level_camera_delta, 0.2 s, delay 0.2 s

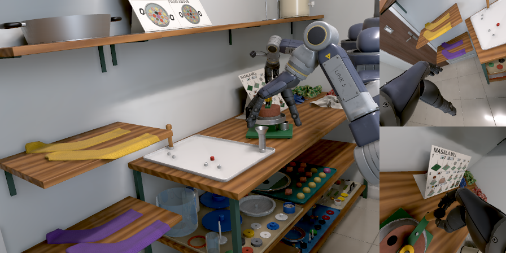R 391 327 1838, 0 100 0, 9 0 100, 28, tips 14 24 124, 24 67 125, 7 67 126, -11 43 56, -22 42 51. L 198 259 886, 0 100 0, 94 0 -35, 96, tips 15 12 123, 21 -106 124, 4 -106 125, -13 -107 122, -28 -104 102. Base. Camera 567, -3 27 96, 100 9 0

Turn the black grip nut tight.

R500500499499409501508t500498500i499505500m500507500r500498505l501498507 L499500500 B500500500
